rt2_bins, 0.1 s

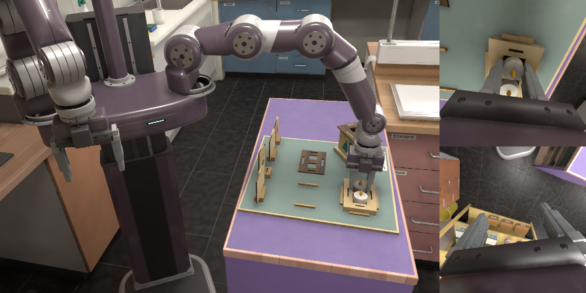R 341 -77 333, 0 0 -100, 0 100 0, 94. L 279 620 42, -1 0 -100, 54 84 0, 36. Base. Camera 1014 25 773, -81 20 -55, 28 96 -7

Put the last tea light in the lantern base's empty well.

0 128 128 128 128 128 128 0 128 128 128 128 128 128 117 128 128 128
